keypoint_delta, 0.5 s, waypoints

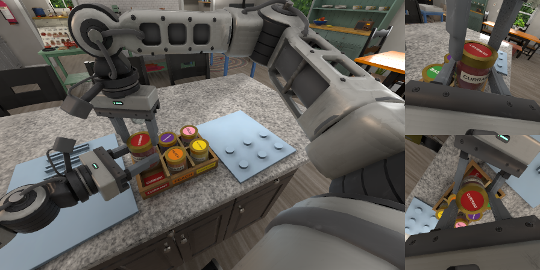R -145 244 263, 1 100 0, -99 0 11, 59. L -143 287 262, 66 14 73, 74 0 -67, 60. Base. Head -35 42. Camera 426, 0 66 75, 100 0 0

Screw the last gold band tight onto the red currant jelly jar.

R500499500485501498512499501 L503500499503500503482500512 B500500500
